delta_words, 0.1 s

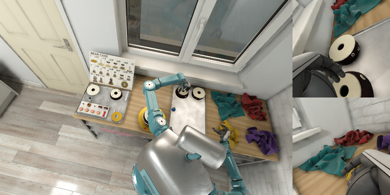R 679 1160 395, -25 53 81, 96 1 29, 52, tips 15 1 124, 15 92 125, 6 44 74. L 421 1158 739, -11 99 -3, -94 -11 -33, 60, tips 15 -9 125, 24 -84 125, 6 -84 125. Base. Camera 1263, 6 87 49, 100 -7 0

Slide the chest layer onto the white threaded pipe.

R open 1t500500500i500500500m500500500 L right 5 down 3 away 6 open 1t500501500i500500500m500500500
